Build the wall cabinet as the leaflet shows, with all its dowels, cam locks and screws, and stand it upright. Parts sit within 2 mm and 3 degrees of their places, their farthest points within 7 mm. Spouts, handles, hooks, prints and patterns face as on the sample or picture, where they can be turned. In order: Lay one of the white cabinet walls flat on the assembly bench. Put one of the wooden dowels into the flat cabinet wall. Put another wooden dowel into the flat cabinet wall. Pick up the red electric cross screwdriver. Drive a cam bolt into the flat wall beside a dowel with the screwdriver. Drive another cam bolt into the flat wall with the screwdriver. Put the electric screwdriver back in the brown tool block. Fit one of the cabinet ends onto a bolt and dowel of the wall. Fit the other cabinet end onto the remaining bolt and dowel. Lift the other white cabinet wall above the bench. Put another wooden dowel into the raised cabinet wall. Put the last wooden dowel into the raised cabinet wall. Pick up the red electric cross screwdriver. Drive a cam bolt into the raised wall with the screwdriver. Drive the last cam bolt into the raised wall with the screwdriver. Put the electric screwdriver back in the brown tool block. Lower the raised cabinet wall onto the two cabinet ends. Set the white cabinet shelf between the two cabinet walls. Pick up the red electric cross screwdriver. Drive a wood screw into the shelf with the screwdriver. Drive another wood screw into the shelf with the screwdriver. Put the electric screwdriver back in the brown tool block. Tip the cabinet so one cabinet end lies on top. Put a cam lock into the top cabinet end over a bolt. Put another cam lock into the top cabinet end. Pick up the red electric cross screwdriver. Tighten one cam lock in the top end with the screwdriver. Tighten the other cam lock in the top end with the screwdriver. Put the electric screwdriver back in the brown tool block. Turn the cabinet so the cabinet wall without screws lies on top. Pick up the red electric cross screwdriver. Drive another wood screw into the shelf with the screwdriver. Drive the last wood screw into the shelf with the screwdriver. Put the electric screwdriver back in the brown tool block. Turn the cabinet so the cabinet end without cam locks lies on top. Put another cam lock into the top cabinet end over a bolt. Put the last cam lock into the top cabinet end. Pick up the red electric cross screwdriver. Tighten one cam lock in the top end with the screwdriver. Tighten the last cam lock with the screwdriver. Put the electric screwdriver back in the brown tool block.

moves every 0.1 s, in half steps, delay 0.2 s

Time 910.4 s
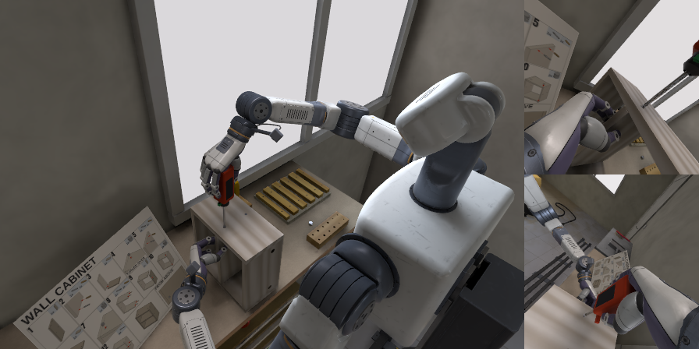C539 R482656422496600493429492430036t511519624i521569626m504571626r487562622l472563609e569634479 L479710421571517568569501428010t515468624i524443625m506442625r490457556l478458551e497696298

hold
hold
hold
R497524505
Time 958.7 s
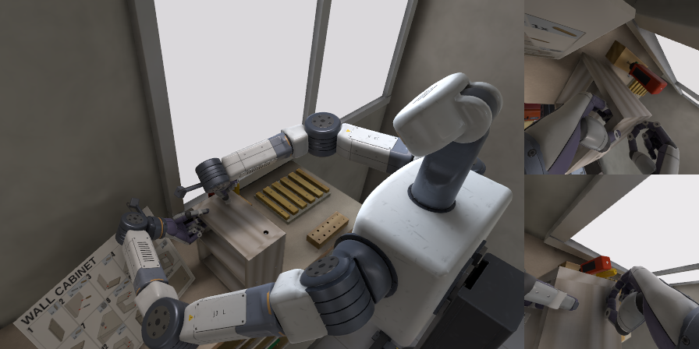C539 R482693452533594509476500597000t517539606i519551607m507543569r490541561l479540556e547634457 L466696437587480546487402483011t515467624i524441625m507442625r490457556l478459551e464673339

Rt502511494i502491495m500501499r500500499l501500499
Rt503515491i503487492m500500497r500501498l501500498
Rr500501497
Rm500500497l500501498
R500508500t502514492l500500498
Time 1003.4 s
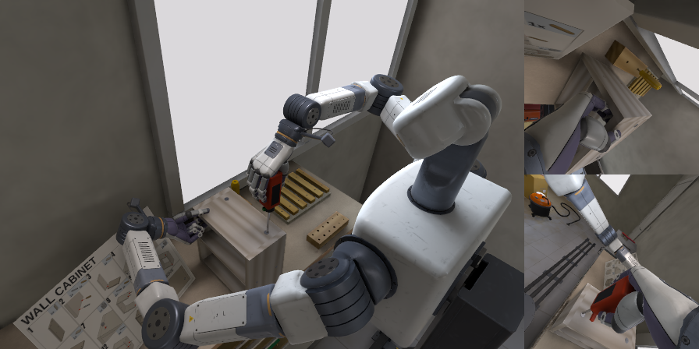C539 R512655418496600494429493430035t518518624i520569625m504568625r488562622l472564609e592620490 L467696437587480546487402483011t515468624i523441625m507443625r490457556l478459551e464674339

R487480516500506500500t501535489r500498500 L497514497t499489497i500504499m500502499
R474466535500514500500 L499510498t500501500i500499500m500499500
R455470561500526500500e507478499 L499504498500500500500t500502500i499496500m500496500
R439486582502534499500t500535488r500502500e502484499 L500498500t500503499i500494500m500494500
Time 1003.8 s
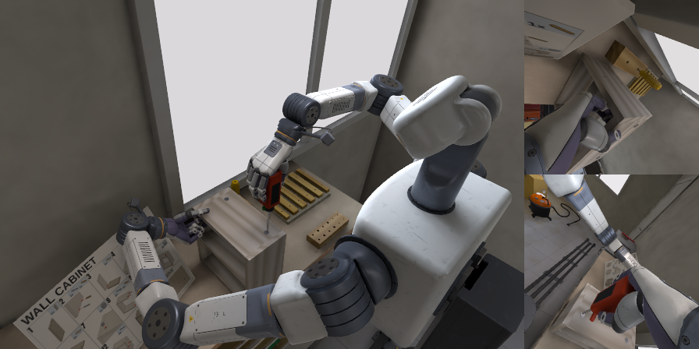C539 R511654419496600494428493431035t518518624i520569625m504568626r488563622l472564609e592619490 L467696437587480546487402483012t515469624i524442625m506443625r490457556l478459551e464674339

R432496596502538499500e499490498 Lt499510499i500486500m500486500r500502504l500501502
R430500597502538499500e492492496 L496498498i500489500r500501504l500502505
R430500597503540500500t501535489r500497499e488492495 L476504486t499505500i500491500r500502507l500501504
R429498596503540500500e480490491 L451510476i500495500
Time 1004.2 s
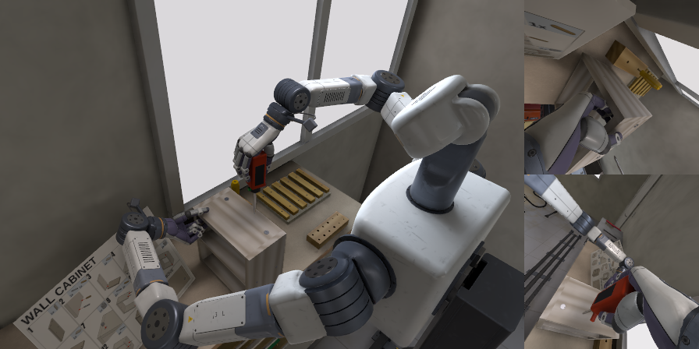C539 R500650434496600495415494447035t517518624i520569625m504568626r487563622l472564609e593616489 L467696437587480546487402483024t516474624i523435625m507436625r490458557l478459552e464674339

R427498597501542502500e473490489 L444512471i500499500r500500503l501500502
R429500596501540502500e469490487 L453510474i500501500r500500502
R432506593503540500500t500535489m501484493r501500500e463490484 L474506485i500502500r500500502
R438518585503542500500 L491502495l500500502
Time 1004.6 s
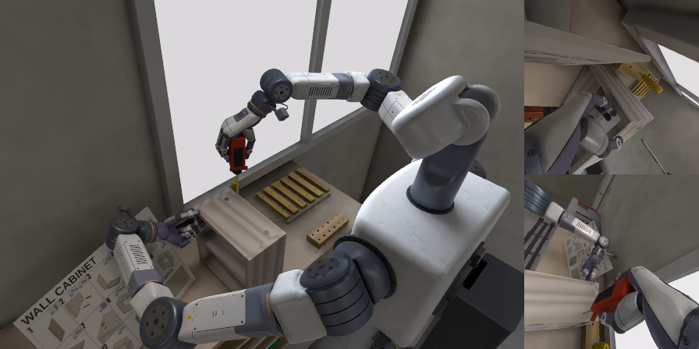C539 R486650453495600497404495472036t516518624i520569625m504568626r487562622l472564609e589615488 L460697434587480546487402483038t515480624i523426625m507428625r490459563l478460556e463673339

R450536571503542500500 Lr500500502
R459556557503542500500r500498499 L502500499
R471580540502542499500
R481598524502542499500e478524492 Ll500501501
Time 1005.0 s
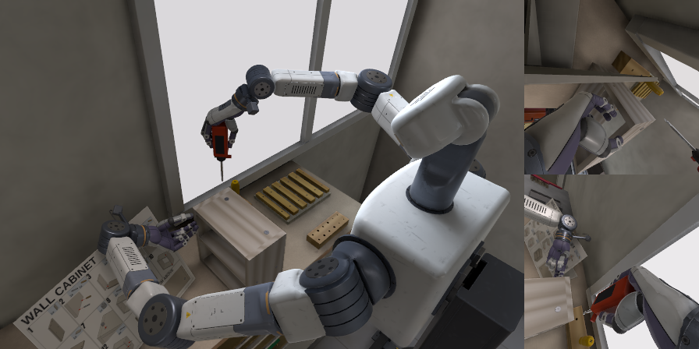C539 R474654470495600499400495500036t516518624i520569625m504568626r488563622l472564609e582614485 L456698432587480546487402483037t515479624i523427625m507428625r490460565l478460558e463672340

R489612512501540502500e476530494
R492616506503540500500e474536491
R494616505503540500500e469544487
R495612504502536499500e470550486 Ll501500500
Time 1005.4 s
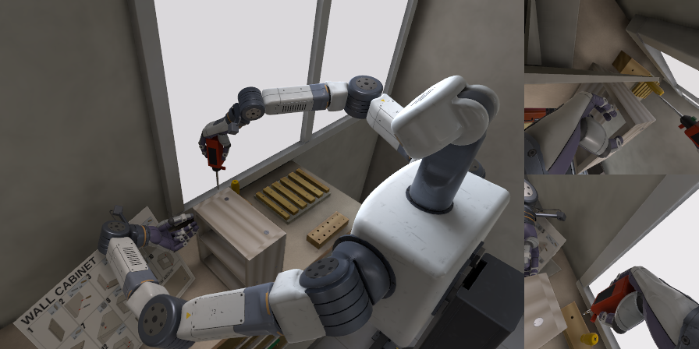C539 R470672477496600501404496528036t516518624i520569625m504568626r487563622l472564609e577619483 L456698432587480546487402483037t515479624i523427625m507428625r490460566l478461560e463672340

R497592503500526500500e477542488
R498566501500516500500
R500532500501508502500
R502510499
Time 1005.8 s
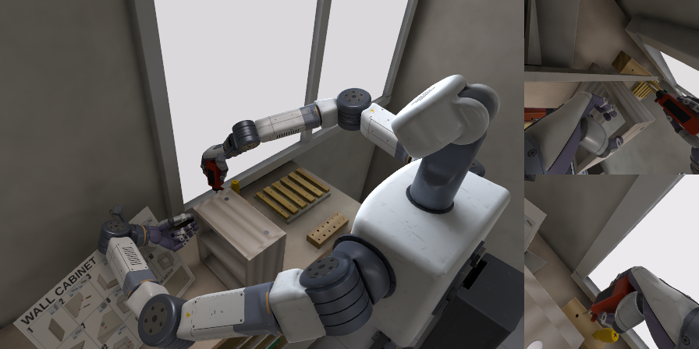C539 R468694478497600502413496549036t516518624i520569625m504568626r487563622l472564609e572628481 L456698432587480546487402483037t515479624i523427625m507428625r490460566l479461560e463672340

hold
hold
hold
hold
